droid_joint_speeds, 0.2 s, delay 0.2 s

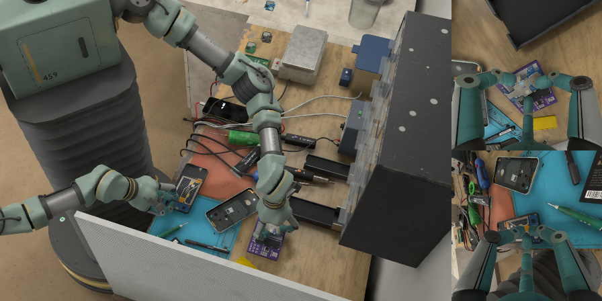R joints 54 18 -97 108 52 -51 -149, 359 130 61, 10 66 -74, -11 -73 -67, 8, tips 0 -12 146, 10 6 147, -10 6 147. L joints 49 39 -58 70 84 -96 -83, 555 351 19, 7 6 -100, 73 68 9, 38, tips 0 24 130, 26 -11 132, -26 -12 132. Torso joints 432. Base. Camera 1015 -79 1259, -50 29 -82, 48 87 1

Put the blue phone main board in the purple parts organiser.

[0.00, 0.00, 0.00, 0.00, 0.00, 0.00, 0.00, 0.94, 0.000, 0.000, 0.000, 0.000, 0.000, 0.000, 0.000, 0.000, 0.000, -0.01, -0.02, 0.00, -0.04, -0.03, 0.04, -0.04, 0.84, 0.000, 0.000, 0.000, 0.000, 0.000, 0.000, 0.000, 0.000, 0.000, 0.000, 0.000, 0.000, 0.00]
